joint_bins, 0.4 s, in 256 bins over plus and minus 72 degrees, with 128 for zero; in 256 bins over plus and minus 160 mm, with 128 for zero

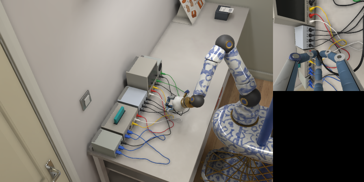R joints 25 32 71 137 77 -65 148, 488 133 962, 72 -19 -66, -54 44 -72, 8, tips 0 -13 145, 10 6 145, -9 6 145. Torso joints 512. Base. Camera 68 1230 2287, 35 -61 -71, -90 -43 -8

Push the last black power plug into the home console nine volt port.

107 149 112 114 96 124 135 0 128 127 128 128 128 128 128 128 128 129 128 128 128
